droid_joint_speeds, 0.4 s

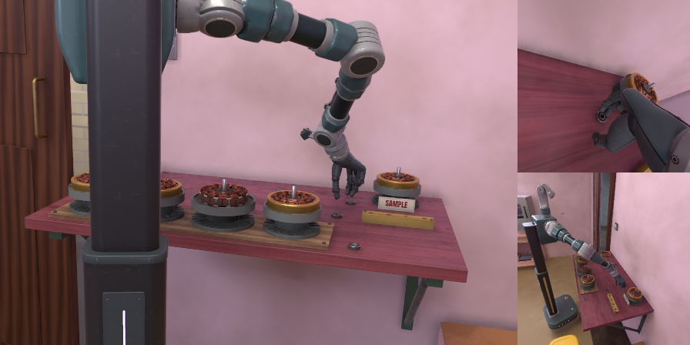R joints 56 72 -100 74 36 -38 100, 469 -572 36, 0 0 -100, 58 -82 0, 41, tips 15 19 124, 23 74 125, 6 75 125, -10 40 66, -22 39 59. Torso joints 847. Base. Camera -1071 -97 478, 96 -14 -24, -13 -99 4

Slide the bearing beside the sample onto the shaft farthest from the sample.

[0.04, -0.01, 0.02, -0.17, 0.20, 0.09, -0.25, 0.58, 0.000, 0.000, 0.000, 0.000, 0.000, 0.000, 0.000, 0.000, 0.000, 0.000, 0.000, 0.000, 0.000, 0.000, 0.000, 0.000, 0.000, 0.000, 0.000]
